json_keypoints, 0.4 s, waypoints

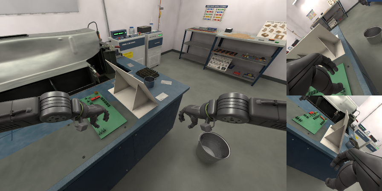R 422 -185 935, 0 0 -100, 87 50 0, 28, tips 12 19 104, 20 59 105, 5 59 105, -8 34 56, -18 33 50. L 423 183 936, 0 0 -100, -86 51 0, 28, tips 12 -19 104, 20 -60 105, 5 -60 105, -8 -34 56, -18 -33 50. Base. Head 0 40. Camera 138 2 1331, 76 0 -65, 0 -100 0
{"right": {"points": [422.7, -185.8, 1054.7, 401.8, -197.1, 934.7, 443.0, -173.5, 934.7], "thumb": [12.3, 19.2, 104.2], "index": [19.8, 59.5, 105.5], "middle": [5.1, 59.2, 105.0], "ring": [-8.0, 33.7, 55.7], "little": [-18.0, 32.7, 50.2]}, "left": {"points": [423.1, 182.8, 1056.4, 402.1, 195.5, 936.5, 443.6, 171.1, 936.3], "thumb": [12.2, -18.9, 104.1], "index": [19.5, -59.7, 105.0], "middle": [5.5, -59.6, 105.1], "ring": [-8.4, -34.0, 55.7], "little": [-17.6, -33.0, 49.8]}, "base": [0.0, 0.0, 0.000], "head": [0.001, 0.700]}

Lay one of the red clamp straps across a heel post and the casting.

{"right": {"points": [422.5, -187.0, 1054.5, 401.5, -198.1, 934.5, 443.1, -174.3, 934.6], "thumb": [12.4, 19.0, 104.2], "index": [20.3, 60.0, 105.2], "middle": [5.1, 59.4, 104.9], "ring": [-8.1, 33.5, 54.9], "little": [-17.9, 32.7, 50.3]}, "left": {"points": [422.9, 182.7, 1056.6, 401.9, 194.4, 936.6, 443.5, 170.3, 936.6], "thumb": [12.4, -19.3, 104.1], "index": [19.5, -59.3, 105.0], "middle": [5.5, -59.3, 105.1], "little": [-17.3, -33.0, 49.9]}, "base": [5.3, 23.0, -0.020], "head": [0.003, 0.699]}
